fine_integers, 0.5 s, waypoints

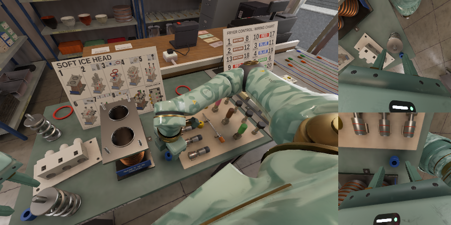R 319 -152 59, 0 0 -100, -100 -6 0, 57. L 358 202 191, 1 0 -100, -55 83 0, 44. Base. Camera 150 -42 515, 54 -35 -76, -54 -84 0
31878,-15201,5944,-22889,21465,-26,5702,35849,20220,19117,-9059,30012,-35,4397,0,0,0

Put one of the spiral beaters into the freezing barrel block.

31916,-15207,5977,-22885,21467,-12,5702,35874,20350,13892,-8993,30093,48,4397,3,-3,1
